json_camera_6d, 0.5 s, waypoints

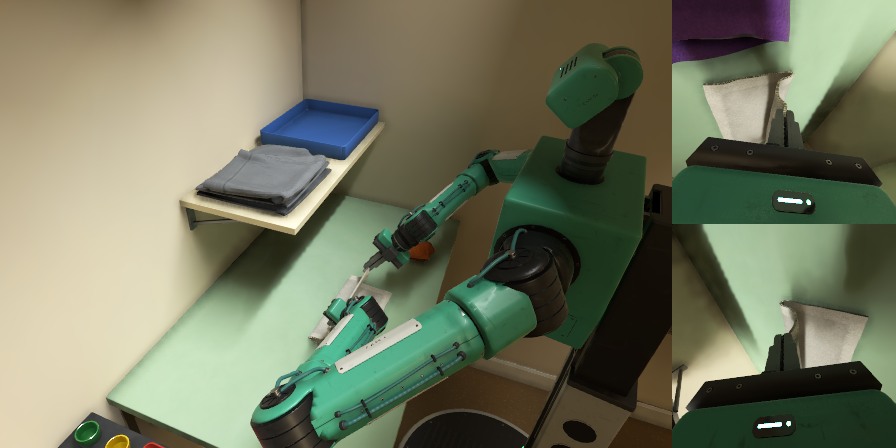R 101 129 1338, -67 59 45, 70 71 12, 2. L -6 260 1148, -36 27 89, -74 -67 -9, 3. Base. Camera 953, 2 -83 -56
{"right": {"position": [0.101, 0.129, 1.338], "rotation": [0.246, -0.395, 0.885, 0.697, 0.706, 0.121], "gripper": 0.002}, "left": {"position": [-0.006, 0.260, 1.148], "rotation": [-0.570, 0.691, -0.444, -0.737, -0.669, -0.094], "gripper": 0.003}, "base": [0.000, 0.000, 0.000]}

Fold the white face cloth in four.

{"right": {"position": [0.128, 0.154, 1.342], "rotation": [0.234, -0.409, 0.882, 0.647, 0.743, 0.173], "gripper": 0.000}, "left": {"position": [0.019, 0.285, 1.152], "rotation": [-0.582, 0.662, -0.473, -0.689, -0.710, -0.146], "gripper": 0.001}, "base": [0.000, 0.000, 0.000]}
